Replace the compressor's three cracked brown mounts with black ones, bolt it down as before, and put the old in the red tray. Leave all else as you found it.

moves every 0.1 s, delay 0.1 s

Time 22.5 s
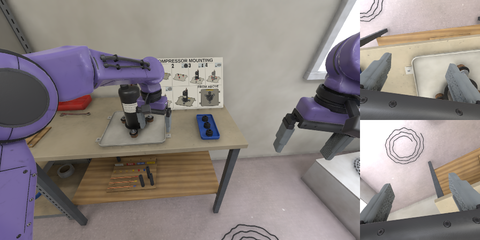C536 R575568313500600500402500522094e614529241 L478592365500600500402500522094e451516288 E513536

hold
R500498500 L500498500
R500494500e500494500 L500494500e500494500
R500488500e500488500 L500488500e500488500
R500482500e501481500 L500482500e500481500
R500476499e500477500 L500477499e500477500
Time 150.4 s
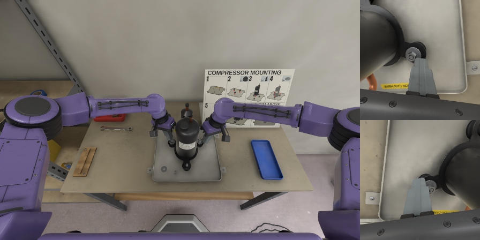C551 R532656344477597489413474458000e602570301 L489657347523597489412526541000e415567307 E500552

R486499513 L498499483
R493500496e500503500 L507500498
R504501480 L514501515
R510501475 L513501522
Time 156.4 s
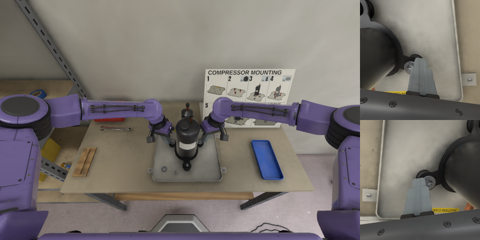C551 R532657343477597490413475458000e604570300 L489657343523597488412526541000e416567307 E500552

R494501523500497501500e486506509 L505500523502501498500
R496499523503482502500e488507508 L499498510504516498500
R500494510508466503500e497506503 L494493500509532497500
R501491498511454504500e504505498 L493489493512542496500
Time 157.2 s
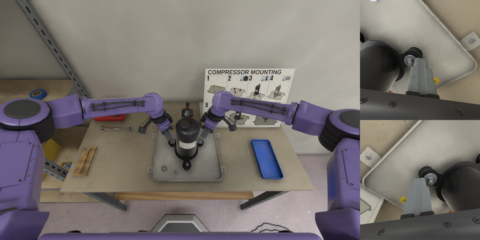C551 R531653348478597488468481407000e602574300 L489653346523597492462516591000e411571305 E500552

R496499493511450506500 L506500491515537497500
R494498492511451506500e502509498 L505500494511524498500
R494500493510455505500e500510499 L503501497505511499500
R496501495507470504500
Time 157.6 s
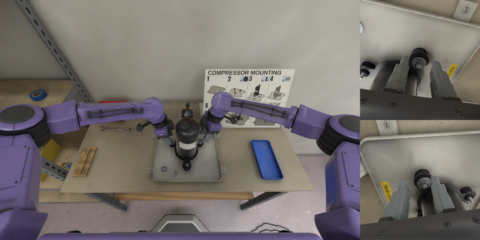C551 R530653346479597488531495405038e603578300 L491654344524597499502501600038e409572304 E500552

R498501498503486502500 L500500500
hold
hold
hold
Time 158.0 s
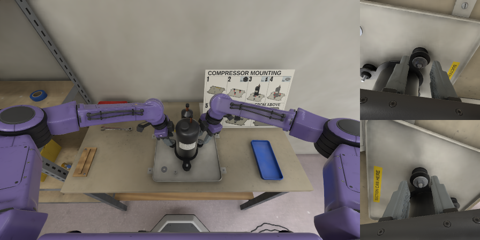C551 R529654345479597488549500413038e603579299 L491654343524597499503500600038e409572304 E500552

R500503501501488499488 L500502499500488501488e499500500
R499505502501475499500 L501504499500476501500
R498506502501467499500 L501506498500468500500
R497505502500467500500 L501506498500468500500
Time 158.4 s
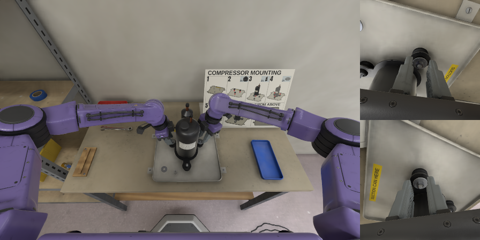C551 R529654345482597485565500424026e600580301 L491654343523597503484500599026e409571304 E500552

R498506501500476500500 L500507498500477500500e500497500
R499507500500486500500 L500507498501487500500e500500500
R500506500
R500503500500498500474 L500502500500499500474
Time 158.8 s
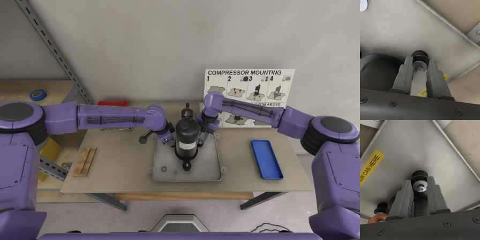C551 R528657345487597480584500445026e596582303 L491657342522597510459500591026e409570304 E500552

hold
hold
hold
R500500500500501500500
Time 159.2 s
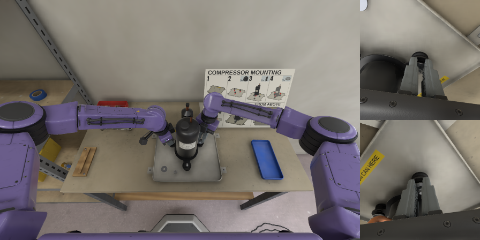C551 R528657345487597480584500446012e596582303 L491657342522597510459500591012e409570304 E500552

R500500499500504500500 L500500500500503500500
R501500499500507500500 L500500500500506500500
R501500499500509500500 L500500500500509500500
R501500499500509500500e505502497 L500500500500510500500
